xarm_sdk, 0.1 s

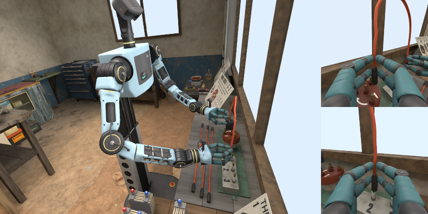R 539 -208 166, 93 36 0, 36 -93 1, 4, tips 19 -9 132, 19 11 132, -19 13 131, -19 -13 131. L 537 -6 217, 80 -59 0, -59 -80 0, 3, tips 18 9 132, 19 -10 132, -19 -13 132, -19 13 131. Base. Camera 483 -825 708, -32 84 -44, 95 30 -11
right.set_servo_cartesian([539.0, -207.9, 165.8, 95.9, -89.6, 105.1])
right.set_gripper_position(27)
right.move_thumb(18.5, -8.9, 131.9)
right.move_index(18.6, 10.9, 132.0)
right.move_middle(-18.6, 13.1, 131.4)
right.move_ring(-18.6, -13.0, 131.3)
left.set_servo_cartesian([537.0, -6.1, 216.6, -59.9, -89.7, -156.5])
left.set_gripper_position(25)
left.move_thumb(18.5, 9.4, 132.3)
left.move_index(18.6, -10.1, 132.0)
left.move_middle(-18.6, -12.8, 131.5)
left.move_ring(-18.6, 13.2, 131.2)
base.move(0.0, 0.0, 0.0)

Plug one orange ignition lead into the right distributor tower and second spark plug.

right.set_servo_cartesian([562.7, -198.0, 167.0, 127.5, -89.8, 73.3])
right.set_gripper_position(0)
right.move_thumb(18.6, 6.8, 124.3)
right.move_index(18.6, -12.3, 120.4)
right.move_middle(-18.6, -8.2, 121.7)
right.move_ring(-18.6, 7.6, 121.6)
left.set_servo_cartesian([570.6, -24.4, 218.9, 36.2, -89.9, -252.5])
left.set_gripper_position(0)
left.move_thumb(18.5, -6.6, 124.8)
left.move_index(18.6, 12.2, 120.4)
left.move_middle(-18.6, 8.0, 121.7)
left.move_ring(-18.6, -7.5, 121.6)
base.move(-0.3, -0.4, 0.1)
